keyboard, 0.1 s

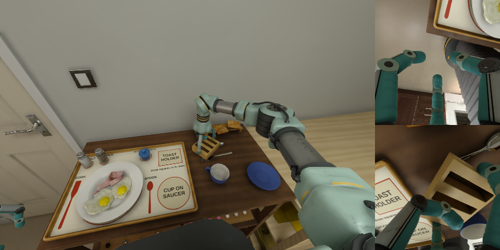R 74 571 543, 0 100 0, 75 0 -66, 102, tips 0 26 97, 63 36 146, -69 38 145. L -480 463 105, 0 100 1, 60 0 80, 44, tips 0 30 147, 26 -15 147, -26 -15 147. Base. Head -15 40. Camera 651, 0 65 76, 100 0 0

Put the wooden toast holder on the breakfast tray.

R> a27 s2 e6 x15
